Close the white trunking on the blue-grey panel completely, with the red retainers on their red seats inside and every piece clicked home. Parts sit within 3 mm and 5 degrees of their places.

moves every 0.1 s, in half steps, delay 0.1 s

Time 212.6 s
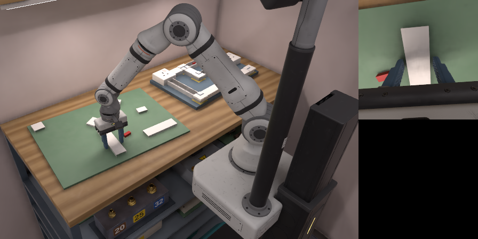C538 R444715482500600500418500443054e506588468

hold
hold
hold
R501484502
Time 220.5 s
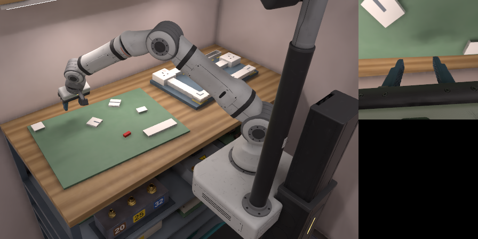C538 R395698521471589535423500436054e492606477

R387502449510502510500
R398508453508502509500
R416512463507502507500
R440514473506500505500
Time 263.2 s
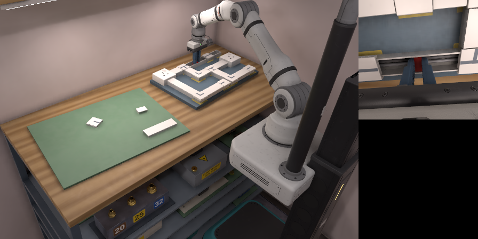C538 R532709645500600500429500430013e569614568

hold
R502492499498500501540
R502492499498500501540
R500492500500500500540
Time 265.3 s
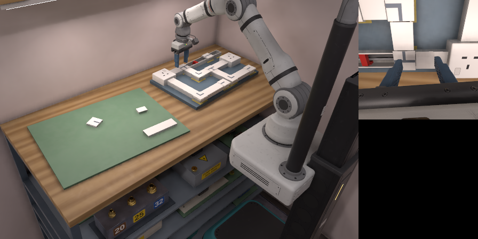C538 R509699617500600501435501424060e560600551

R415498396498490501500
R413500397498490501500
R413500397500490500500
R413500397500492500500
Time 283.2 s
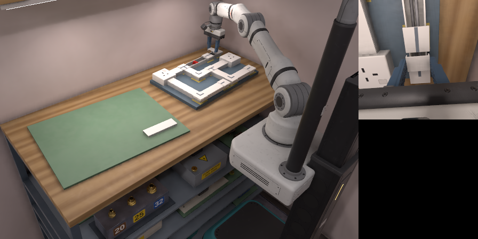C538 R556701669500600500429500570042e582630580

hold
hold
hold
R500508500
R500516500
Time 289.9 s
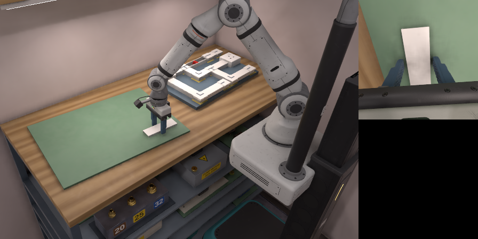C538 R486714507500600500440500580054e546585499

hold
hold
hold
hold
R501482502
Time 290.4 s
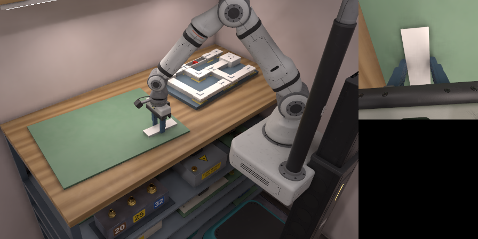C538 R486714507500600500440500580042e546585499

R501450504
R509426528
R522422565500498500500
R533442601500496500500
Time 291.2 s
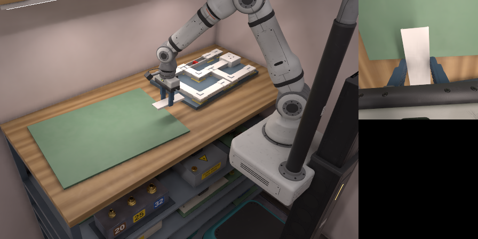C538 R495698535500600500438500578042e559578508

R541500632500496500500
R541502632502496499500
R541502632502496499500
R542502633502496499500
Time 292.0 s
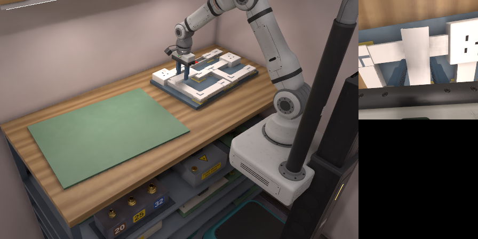C538 R513698590499600499434500575042e564584534

R541502632502496499500
R541502632500496500500
R541500632
R540502625502496499500
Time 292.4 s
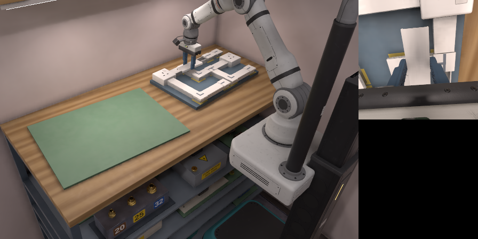C538 R521698616500600499432501573042e567593548

R536508616
R529512596503498501500
R524514574501498502500
R515512548
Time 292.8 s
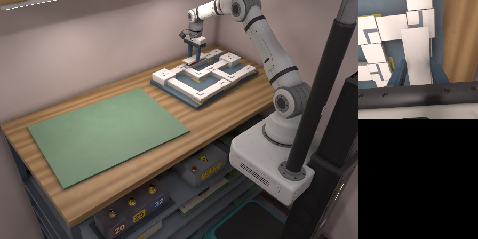C538 R528700639500600500430500572042e569605562

R507506524
R501502509
R501500502
hold
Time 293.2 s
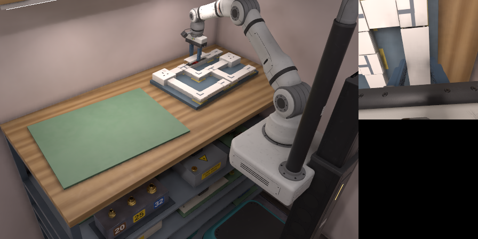C538 R530701643500600500430500571042e569611566

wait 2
R502508499
R502518499
R502524499
R500524500
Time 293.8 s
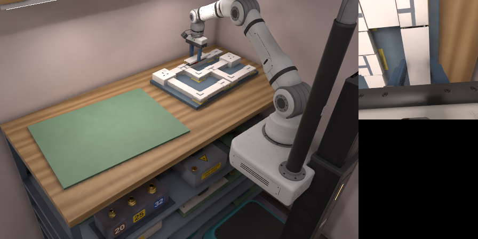C538 R530703643500600500430500571042e569611566

R500522500
R500522500
R500524500
R500526500
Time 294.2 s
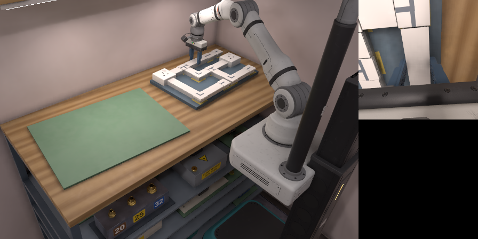C538 R530708643500600500430500571042e569613567

hold
hold
R498510501
R498496501
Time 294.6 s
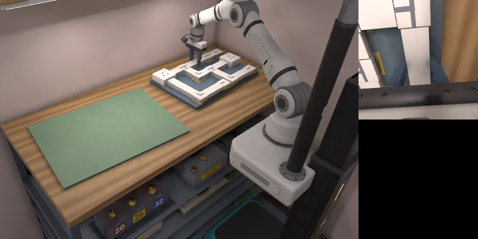C538 R530708643500600500430500571042e569614568

R498494501
hold
hold
R498494501500500500540
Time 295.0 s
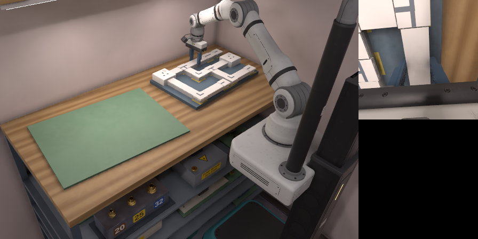C538 R530708643500600500430500571042e569613567

R498494501500500500540
R498494501500500500540
R502498499500500500540
R502500499500500500540
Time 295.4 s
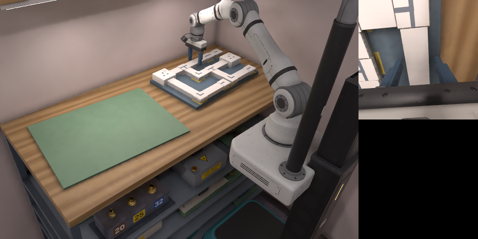C538 R530707643500600500430500571064e569613567

R502500499500500500540
R500500500500500500532
hold
hold
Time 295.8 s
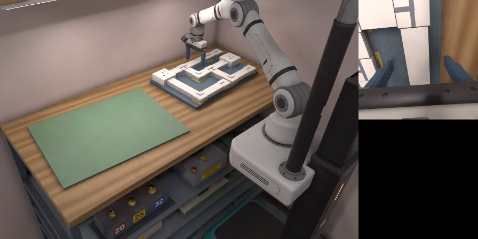C538 R530707643500600500430500571100e569613567

hold
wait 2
R501484497
R501456497
R504428485
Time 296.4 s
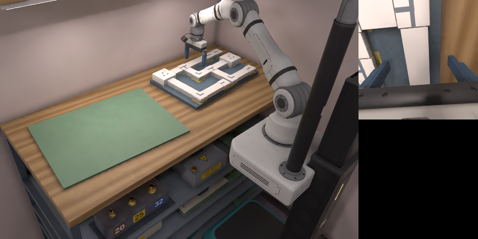C538 R530707643500600500430500571110e569612567

R513412462
R528420430
R543440400
R552446385
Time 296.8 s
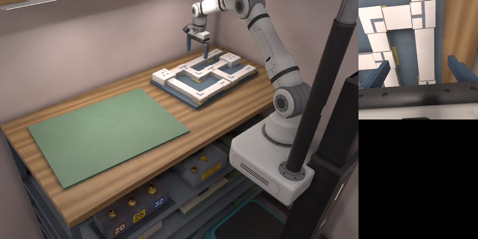C538 R533691636500600501430499571110e573599559

R555430385497500499500
R557410391
R558404393
R547404405
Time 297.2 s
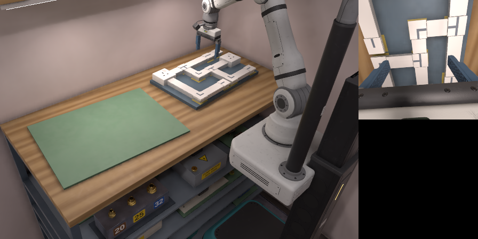C538 R543678613500600500430499571110e583579539

R527404426
R507408449
R497412463
R491424477
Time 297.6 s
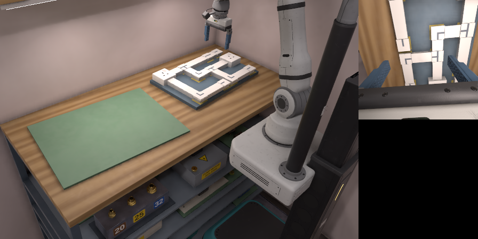C538 R550658598500600500430499571110e592569521

R489440488
R488464496
hold
R497496499
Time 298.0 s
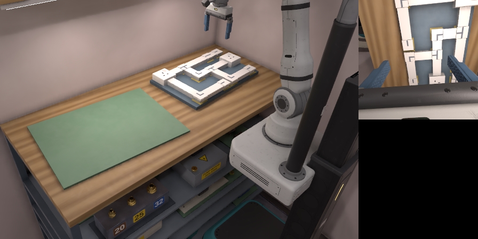C538 R548646594500600500430500571110e594567516

hold
hold
hold
hold
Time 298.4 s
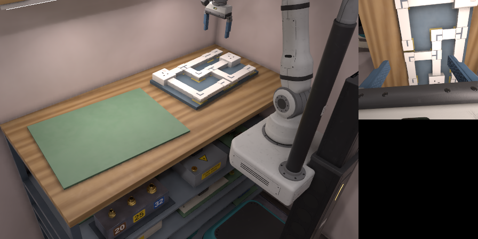C538 R547645594500600500430500571110e593567516

hold
hold
hold
hold
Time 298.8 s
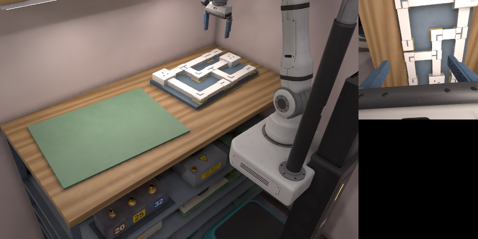C538 R548645594500600500430500571110e593567516

done
